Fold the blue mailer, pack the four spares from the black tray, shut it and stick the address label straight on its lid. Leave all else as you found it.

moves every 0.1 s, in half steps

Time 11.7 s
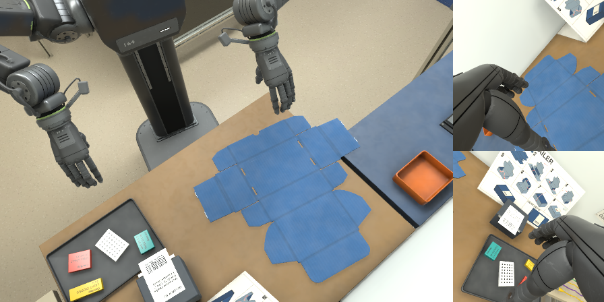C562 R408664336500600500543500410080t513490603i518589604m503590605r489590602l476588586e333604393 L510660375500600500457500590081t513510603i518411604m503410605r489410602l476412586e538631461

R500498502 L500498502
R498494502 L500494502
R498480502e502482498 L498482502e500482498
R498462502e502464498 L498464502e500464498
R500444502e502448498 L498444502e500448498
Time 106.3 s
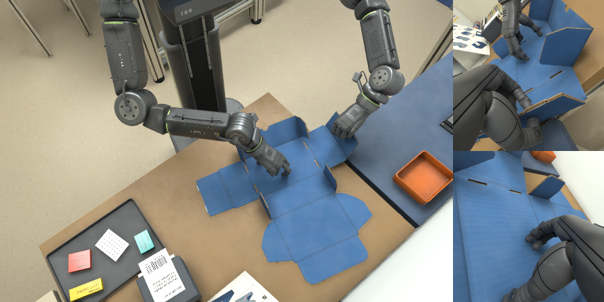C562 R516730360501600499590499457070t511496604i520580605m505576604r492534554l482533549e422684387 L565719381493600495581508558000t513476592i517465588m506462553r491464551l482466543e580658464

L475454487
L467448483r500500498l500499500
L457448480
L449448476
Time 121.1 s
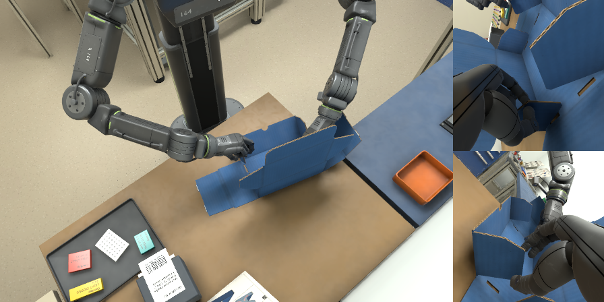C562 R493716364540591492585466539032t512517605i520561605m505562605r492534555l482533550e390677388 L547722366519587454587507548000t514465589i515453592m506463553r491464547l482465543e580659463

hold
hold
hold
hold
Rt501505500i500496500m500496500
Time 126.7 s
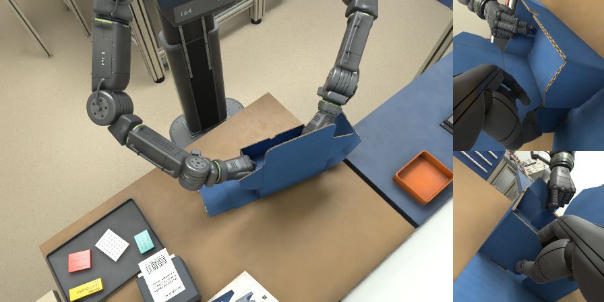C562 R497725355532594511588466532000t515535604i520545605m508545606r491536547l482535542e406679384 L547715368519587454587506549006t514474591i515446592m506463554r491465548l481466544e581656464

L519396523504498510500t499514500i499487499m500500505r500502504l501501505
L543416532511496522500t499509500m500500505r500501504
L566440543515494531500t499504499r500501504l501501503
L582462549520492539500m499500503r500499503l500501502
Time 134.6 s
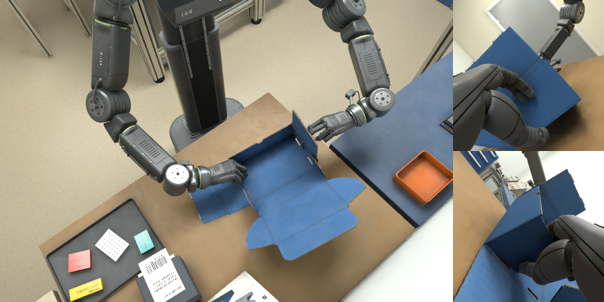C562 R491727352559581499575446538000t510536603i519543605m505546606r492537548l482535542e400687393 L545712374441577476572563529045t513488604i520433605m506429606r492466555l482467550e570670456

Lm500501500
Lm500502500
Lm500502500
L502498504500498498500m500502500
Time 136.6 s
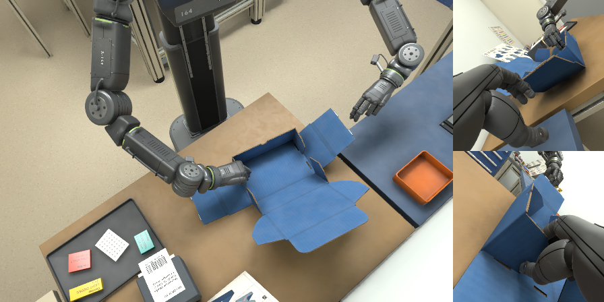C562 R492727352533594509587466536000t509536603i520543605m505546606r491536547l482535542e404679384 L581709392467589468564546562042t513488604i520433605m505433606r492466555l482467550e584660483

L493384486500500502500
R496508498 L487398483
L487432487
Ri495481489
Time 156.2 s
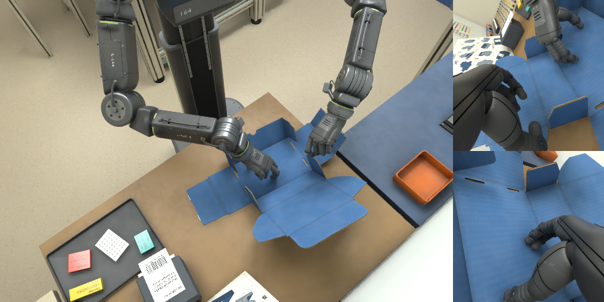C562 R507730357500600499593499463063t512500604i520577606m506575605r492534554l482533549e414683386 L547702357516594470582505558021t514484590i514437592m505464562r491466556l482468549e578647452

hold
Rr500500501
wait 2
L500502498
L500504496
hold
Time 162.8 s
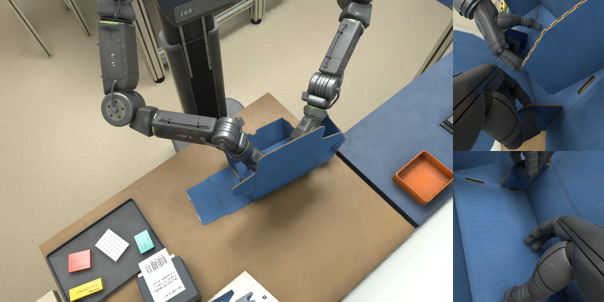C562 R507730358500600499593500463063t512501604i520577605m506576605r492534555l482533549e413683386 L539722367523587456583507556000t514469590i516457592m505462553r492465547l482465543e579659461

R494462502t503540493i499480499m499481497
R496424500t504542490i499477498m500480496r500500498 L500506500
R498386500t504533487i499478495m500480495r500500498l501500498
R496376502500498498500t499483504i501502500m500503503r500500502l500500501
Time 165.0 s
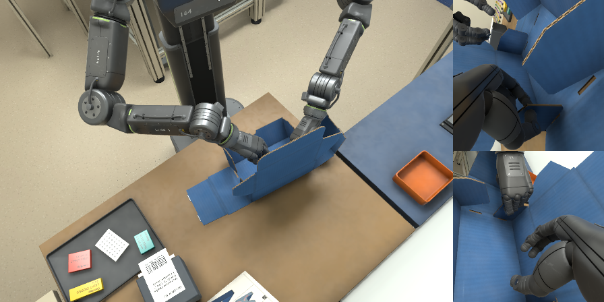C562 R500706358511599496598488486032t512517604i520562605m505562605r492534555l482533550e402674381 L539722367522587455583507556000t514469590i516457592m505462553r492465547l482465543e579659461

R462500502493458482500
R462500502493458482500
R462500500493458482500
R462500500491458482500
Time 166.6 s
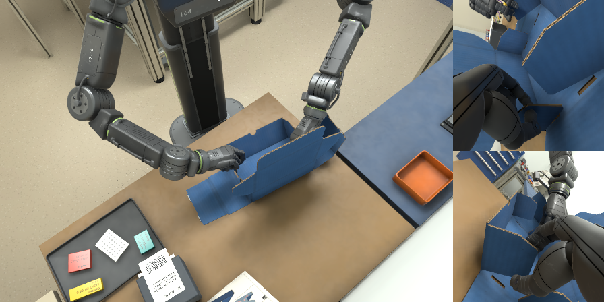C562 R486719358539592500582466545032t512517604i520562605m505562605r492534555l482533550e392678388 L539722367523587455583507556000t515469590i516458592m505462553r492464547l482465543e579659461

hold
Rt500504500i500496500m500496500
Rt500505500i500494500m500495500
hold
Rt500504500i500494500m500495500
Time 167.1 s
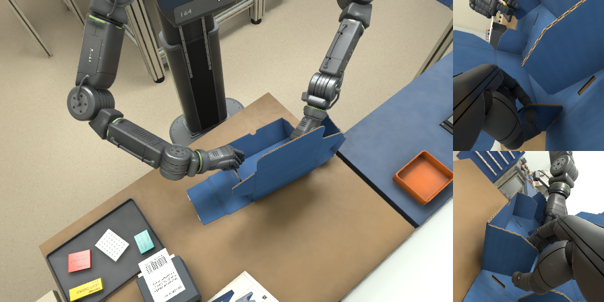C562 R486719358538592500582466545023t512521604i520556606m505557605r492534555l482533550e392678388 L539722367523587455583507556000t515469590i516458592m505462553r492464547l482465543e579659461

Rt500503500i500494500m500495500
Rt500503500i500494500m500495500
Rt500503500i500494500m500495500
Rt500504500i500494500m500495500
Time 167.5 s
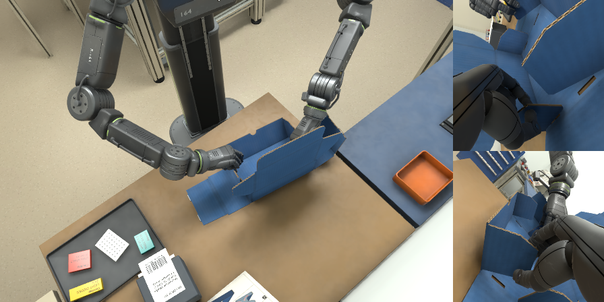C562 R486719358538592500582466545013t513524604i520549606m505551605r492534555l482533550e392678388 L539722367523587455583507556000t515469590i516458592m505462553r492464547l482465543e579659461

Rt500504500i500494500m500495500
Rt500504500i500494500m500495500
Rt500504500i500495499m500495500
Rt500504500m500495500
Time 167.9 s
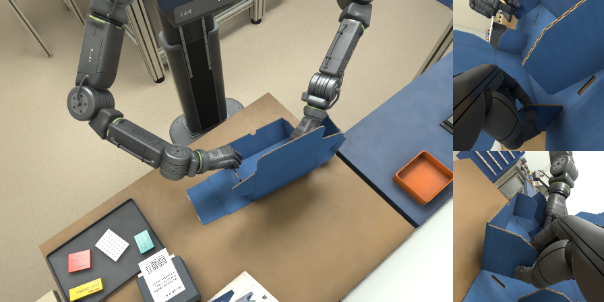C562 R486719358538592500582466545003t513528604i520543606m505545605r492534555l482533550e392678388 L539722367523587455583507556000t515469590i516458592m505462553r492464547l482465543e579659461

Rt500502500m500497500
Rt501508497i499495498m500497498r500500499
Rt502515494i497491497m500495496r500500497l500500498
Rt502520492i497489496m500493495
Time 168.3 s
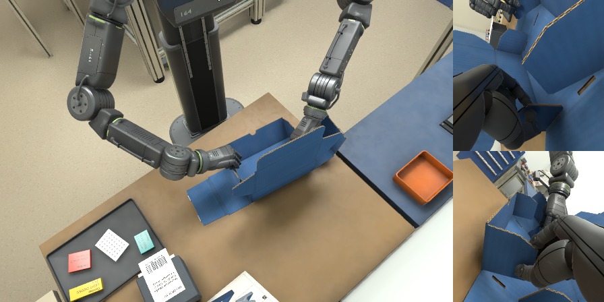C562 R486719358538592500582466545000t513531604i520542606m505543604r492534554l482533549e392678388 L539722367523587455583507556000t515469590i516458592m505462553r492464547l482465543e579659461

Rt502518492l501500498
Rt502519492i497488495m499493496r500500498l501501498
Rm499494497r500500498
Rr500500498l500500498
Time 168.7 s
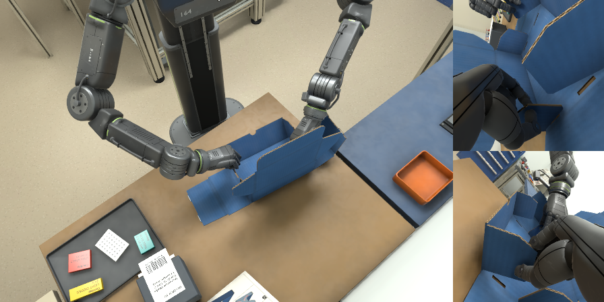C562 R486719358538593500583466545000t513529604i523541605m505541603r492534551l483534546e392678388 L539722367523587455583507556000t515469590i516458592m505462553r492464547l482465543e579659461

Rm499496498r500500498l500500498
hold
Rt503521492r500500498l500500498
hold
hold
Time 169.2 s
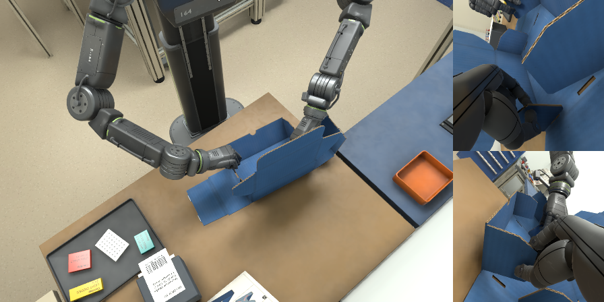C562 R486719358538593500583466545000t513529604i523541605m504541604r492534549l482533544e392678388 L539722367523587455583507556000t515469590i516458592m505462553r492464547l482465543e579659461

R502500502i494489495r499501499l500501499
hold
hold
hold
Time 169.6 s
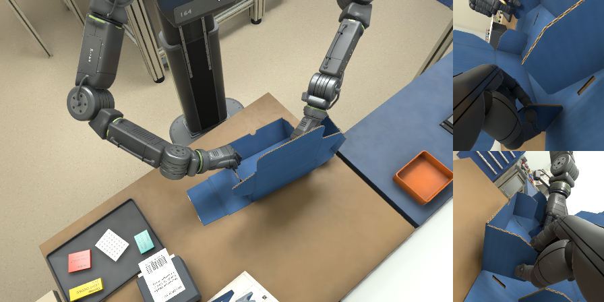C562 R486719358538593500583466545000t513530604i521541605m504541604r491535548l482534543e392678388 L539722367523587455583507556000t515469590i516458592m505462553r492464547l482465543e579659461

R504502496504500500500t503521491r500501499l500501499
R506506490506500502500
R509512484510500504500
R511518478514498505500 Lt505482489i505518483
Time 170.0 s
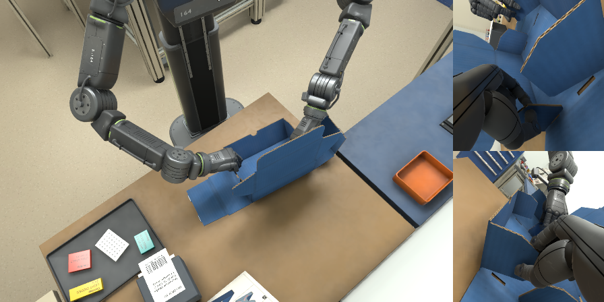C562 R487719356536593503583466544000t514530604i521541605m504541604r491536547l482535542e394678387 L539722367523587455583507556000t515469590i516458592m505462553r492464547l482465543e579659461

R513524475516498507500
R513526477516498507500
R509528482514500507500
R508526488512500506500t499520491m501496498
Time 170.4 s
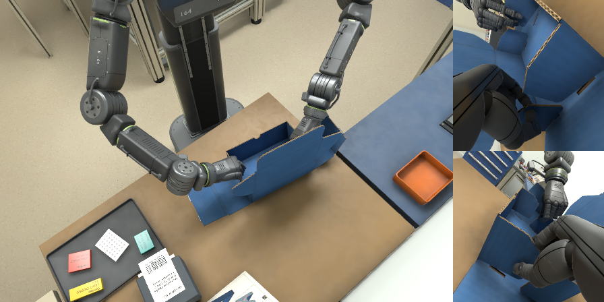C562 R489722353532594512585466541000t516531604i521541605m504541604r491536547l482535542e402678385 L539723367523587455583507556000t515469590i516458592m505462553r492464547l482465543e579659461

R504524492
R504522498504500500500
R502520500t497520492m500497498
R500518502
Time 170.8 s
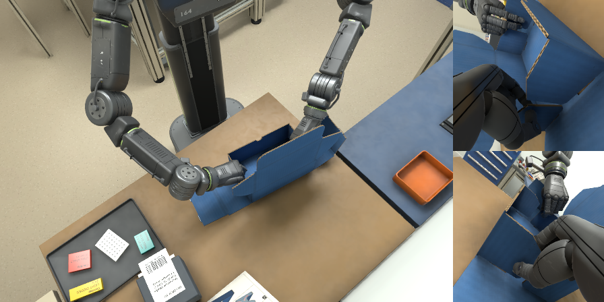C562 R489724351530594515586467539000t517531603i521542605m506542604r491536547l482535542e405678384 L539723367523587455583507556000t515469590i516458592m505462553r492464547l482465543e579659461

hold
Rt496519492
hold
R498512506500498496500
hold
Rt495519492m499497499
R496512504
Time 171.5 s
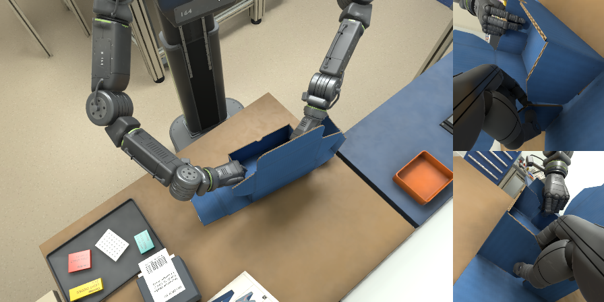C562 R489724351529594515586467539000t516531603i521542605m506542604r491536547l482535542e406678384 L539723367523587455583507556000t515469590i516458592m505462553r492464547l482465543e579659461

R496516504
hold
R496516504
Rt494519492
Rt499519492i496489495m499493495
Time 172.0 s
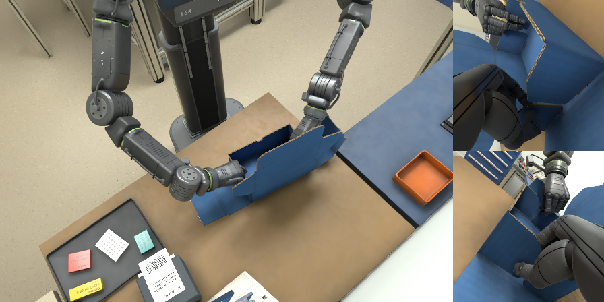C562 R489725351529594515586467539000t516531603i521542605m505542605r491536547l482535542e406678384 L539723367523587455583507556000t515469590i516458592m505462553r492464547l482465543e579659461

hold
hold
hold
hold
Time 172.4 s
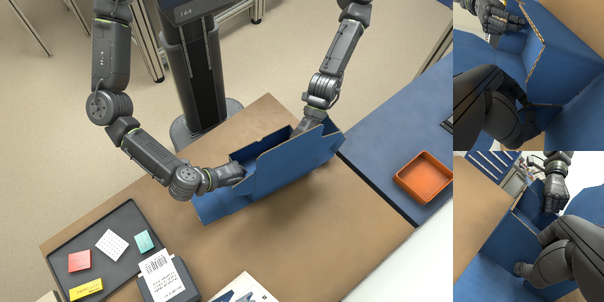C562 R489725351530594515585467540000t516532603i519542605m504542604r491536547l482535542e406678384 L539723367523587455583507556000t515469590i516458592m505462553r492464547l482465543e579659461

Lt504484491i504516487
L502500500t502493497i502507495
Lt500501500i500500501
Rt499518493m500494496 Li500499500
L500490502t500502500i500498501
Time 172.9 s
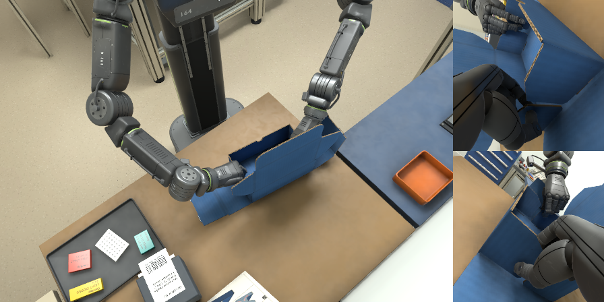C562 R489725351530594515585466540000t516532603i519542605m504542604r491536547l482535542e406678384 L539723367523587456583507556000t515470590i516457592m505462553r492464547l482465543e579659461

L496476504t500503500i500497500
L494446508t500505500i499495500
L496420512t499510500i498487499m500501504r500501501l500500502
Rt498517494m500492496 L505400518502498504500t499514500i498483499m500500505r500502505l500502504
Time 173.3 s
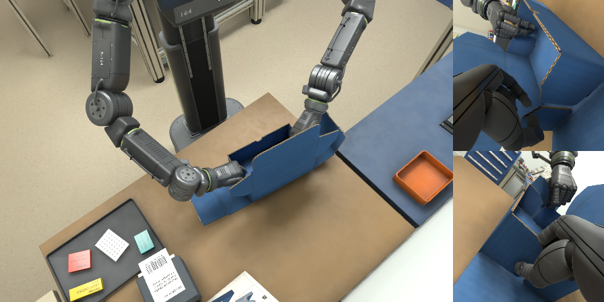C562 R489725351531594514585466540000t515532603i519542605m504543604r491536547l482535542e405679384 L539714368523587456583507556009t514477590i515448592m505463555r492464547l481465544e580656462

L517396527504498510500t498516501i498482500m500500506r500501504l501502505
R500510504 L540416540509496524500t498510500m500500505r500501503l500501503
L562442551511494534500t499504500i499494500m500500504r500501505
R500508504 L580466559514492541500t500499499m500501503r500501504l500500501
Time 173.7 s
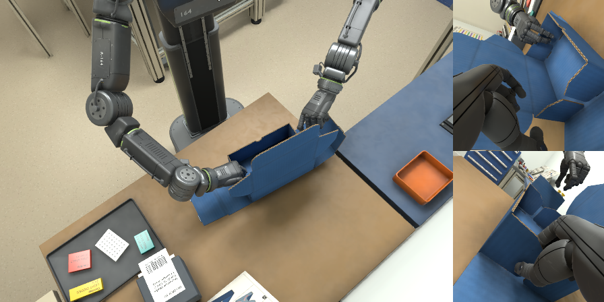C562 R489725351531594515585466540000t515532604i519542606m504543605r491536547l482535542e405679384 L545701375513591460580514559028t512489591i513434592m505463561r492466553l481466547e586648470

L589476560514490545500m500500502r500500504
L589480562514492547500l501501502
L589482562514492547500
L589482562514492547500
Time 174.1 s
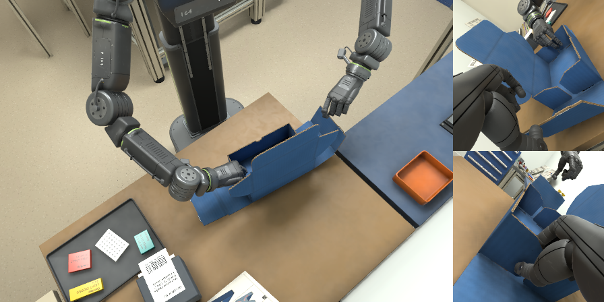C562 R489725351531594515585466540000t515532604i519542605m504543605r491536547l482535542e405679384 L559698385491594468571529564027t513488590i513433592m505463562r492466556l482467549e588647483

L584484559514492545500l500500501
L562488541509494534500
hold
hold
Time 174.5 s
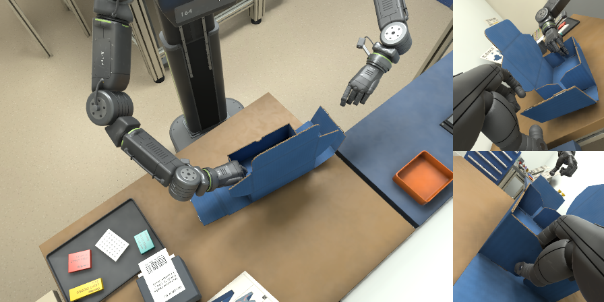C562 R489725352531594515585466540000t515532604i519542605m504543605r491536547l482535542e405679384 L568696392475593472563537568027t513488590i513433592m505463562r492466556l482467550e588648489

hold
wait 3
L498498502
hold
hold
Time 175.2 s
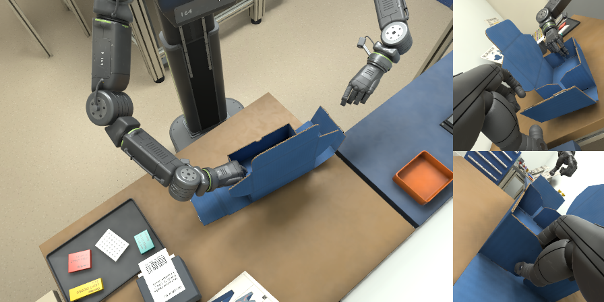C562 R489725351531594515585466540000t515532604i519542605m504543605r491536547l482535542e405679384 L568696392475593473563537568027t513488590i513433592m505463562r492466556l482467550e588648490

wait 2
Rt497517493 Lt501502503i500497504m500500503
Lt502507510i502490511m499497519
Lt500514513i503483512m499479536
Lt499519510i504483508m500459538
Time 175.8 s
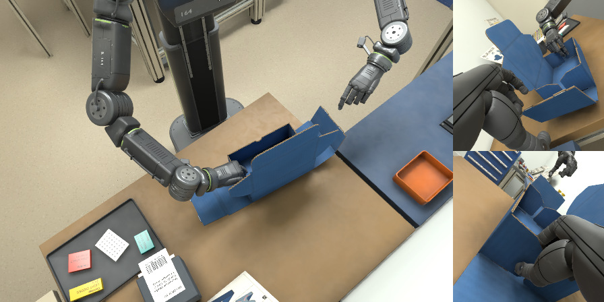C562 R489725351531594515585466540000t514532604i519542605m504543605r491536547l482535542e405679384 L568696392475593473563537568048t514497601i515419603m504455589r492466556l482467550e588648490

Lt499516504i505491503m501451524
Lt500509500i504498501m501468508
Lt500504500i503498500m501482501
Lm500493500
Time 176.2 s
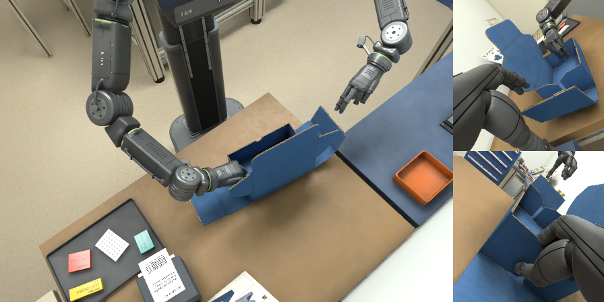C562 R489725351531594515585466540000t514532604i519542605m504543605r491536547l482535542e405679384 L568696392475593473563537568081t513510603i520412605m505413605r492466556l482467550e588648490

hold
hold
R498508504498500504500
R500508504496500508500
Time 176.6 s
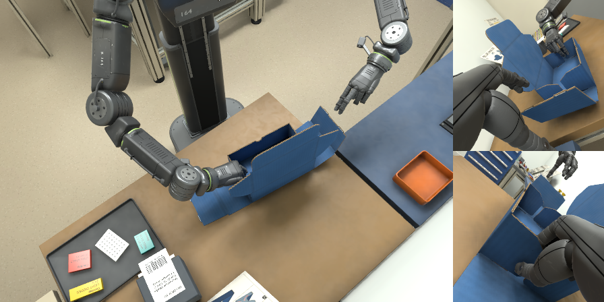C562 R489725352530594514586467540000t514532604i519542606m504543605r491536547l482535542e405679384 L568696392475593473563537568081t513510603i520411604m505411605r492466556l482467550e588648490

R500506504494500512500
R502504504496500510500
R500504504496500508500
Re502492494
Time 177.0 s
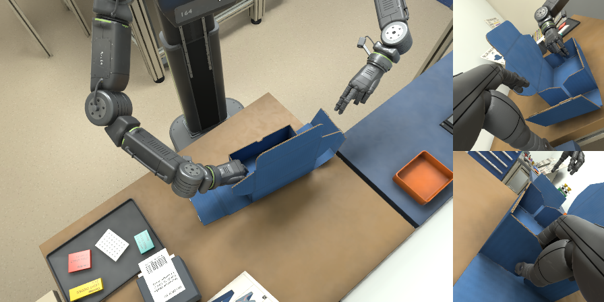C562 R489725352524596512587473540000t514532604i519542606m504543605r491536547l482535542e405678383 L568696392475593473563537568081t513510603i520411604m505411605r492466556l482467550e588648490

hold
hold
hold
hold
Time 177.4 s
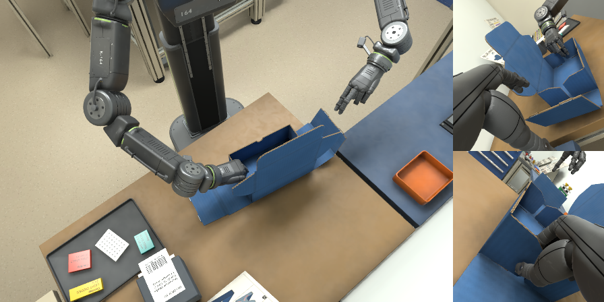C562 R489725352524596511587474541000t514532604i519542606m504543605r491536547l482535542e405676382 L568696392475593473563537568081t513510603i520411604m505411605r492466556l482467550e588648490

hold
hold
hold
hold
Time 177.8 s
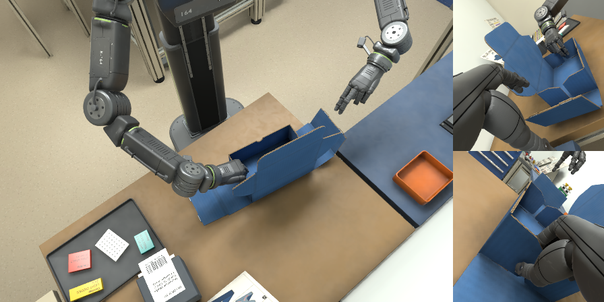C562 R489725352524596511587473541000t514532604i519542606m504543605r491536547l482535542e405676382 L568696392475593473563537568081t513510603i520411604m505411605r492466556l482467550e588648490

hold
hold
hold
hold
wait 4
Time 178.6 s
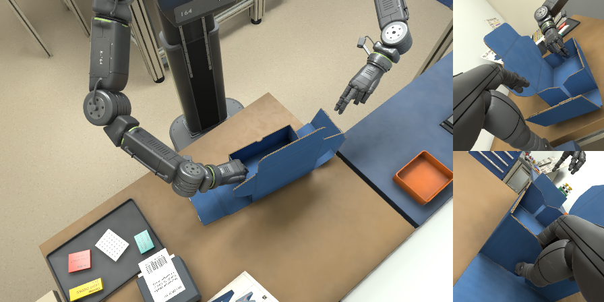C562 R489725352524596511587473541000t514532604i519542606m504543605r491536547l482535542e405676382 L568696392475593473563537568081t513510603i520411604m505411605r492466556l482467550e588648490

hold
hold
hold
hold
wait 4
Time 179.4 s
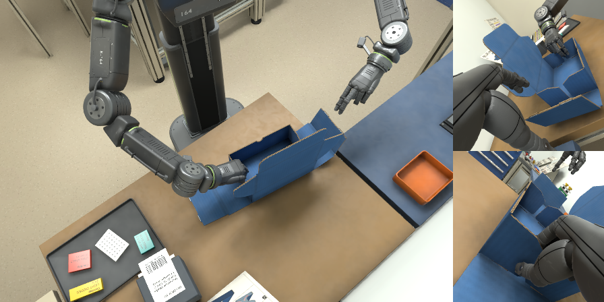C562 R489725352524596511587473541000t514532604i519542606m504543605r491536547l482535542e405676382 L568696392475593473563537568081t513510603i520411604m505411605r492466556l482467550e588648490

hold
hold
hold
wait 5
Ri498489496m501491495
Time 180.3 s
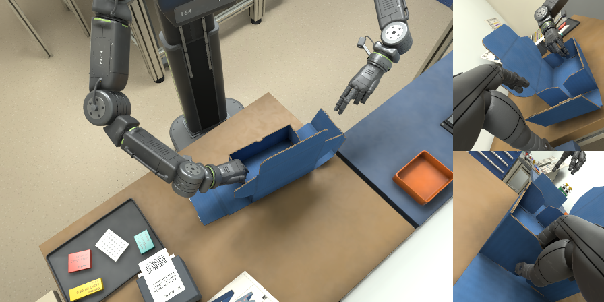C562 R489725352524596511587473541000t514532604i519542606m504543605r491536547l482535542e405676382 L568696392475593473563537568081t513510603i520411604m505411605r492466556l482467550e588648490

hold
hold
hold
L504514508498500502500t500493501i500502501m500502500
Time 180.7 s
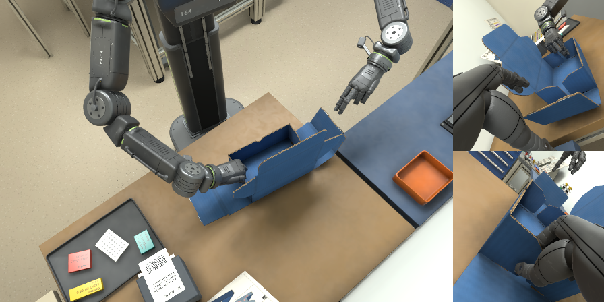C562 R490725352524596511588474541000t514532604i520542606m507543605r491536547l482535542e405676382 L568696392475593473563537568081t513510603i520411604m505411605r492466556l482467550e588648490

R496508502 L513528515t500488501i500507501m500508500
L519542521496500504500t499484501i500512501m500512500
Rt499517493i497490496m497491495 L521546521496500504500t499487500i500511500m500512500e496514506
L515548517496500504500t500488500m500512500
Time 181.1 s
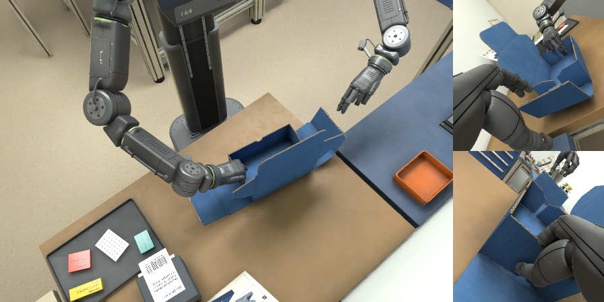C562 R489725352524596511588474541000t514532604i520542606m507543605r491536547l482535542e405676383 L571702395473592471562540567061t513495604i520423606m505421605r492466556l482467550e587650491

L511548514496500502500t500493500i500506499m500512500
R498508502 L504548510496500502500i500509500m500505500
L502548508i500505500m500505500
L496546502t500499500i500504500
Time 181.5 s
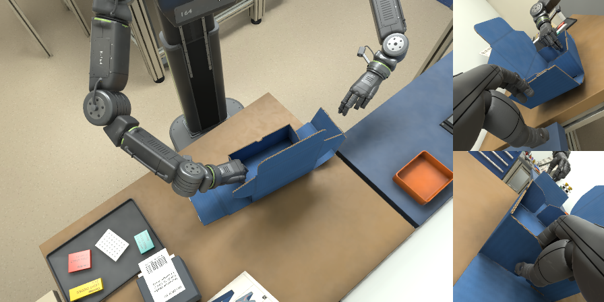C562 R489725352524596511588474541000t514532604i519543606m505543605r491536547l482535542e405677382 L572710397471591469562542566045t513489604i520431606m505431605r492466556l482467550e586654491

L488544496t500496500i500500499
L482542491t501487498i500505499m500506498r500500498l500500498
L480540489502500498500t500498500i500502500m500502500r499500500l501500500
L477540487t500503500m500499500l501500500
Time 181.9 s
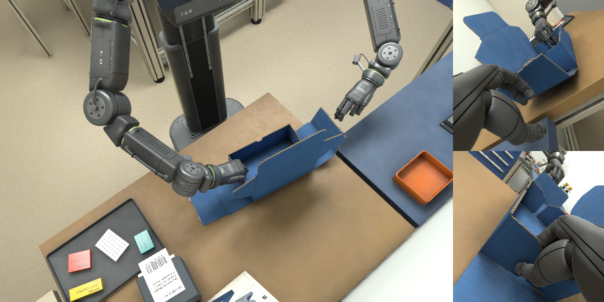C562 R489725352524596511588474541000t514532604i519543606m505543605r491536547l482535542e405677382 L570717396471591469562542566033t513481604i520435605m505436604r492466555l482467549e585658489

L475538485r500500501l500500501
L475536485502498498500i500499500
L473532483500500498500
L465520479496504504500
